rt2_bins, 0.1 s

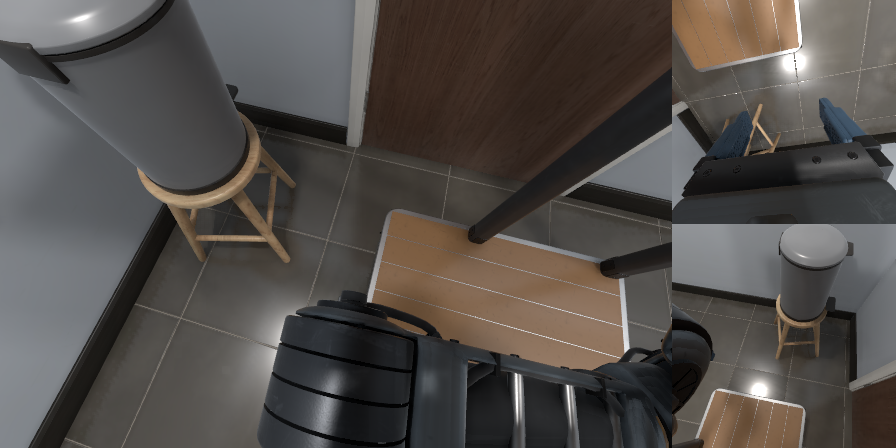R 430 183 634, 0 0 -100, 0 100 0, 94. Camera 438 162 1028, 10 -35 -93, -96 -27 0

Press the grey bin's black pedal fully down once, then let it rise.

0 128 128 128 128 128 128 109
